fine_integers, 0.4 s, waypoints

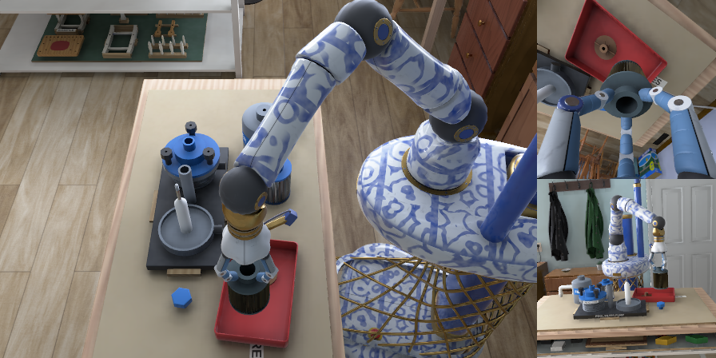R 414 367 1000, 0 0 -100, -20 98 0, 39, tips 0 -27 146, 24 14 146, -25 14 146. Base. Camera 268 817 1874, 14 -60 -78, -97 -23 0
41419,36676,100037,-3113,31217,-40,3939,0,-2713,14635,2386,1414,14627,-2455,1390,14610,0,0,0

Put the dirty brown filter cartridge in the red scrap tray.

40620,37242,99200,-3107,31230,21,2434,0,-504,13636,-222,-166,13127,49,-296,13208,0,1,0
